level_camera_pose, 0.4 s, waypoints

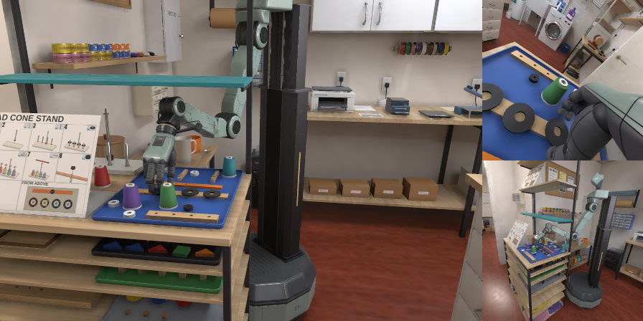R -243 432 1080, 0 100 0, -27 0 -96, 63, tips 19 15 148, 31 97 150, 8 98 150, -14 48 80. Base. Camera 1327, 0 31 95, 100 0 0
R439608520500600500473500404063t500500500i500500500m500500500r500500500 B500500500

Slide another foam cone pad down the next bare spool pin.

R439611520500600499473499404063i500501500
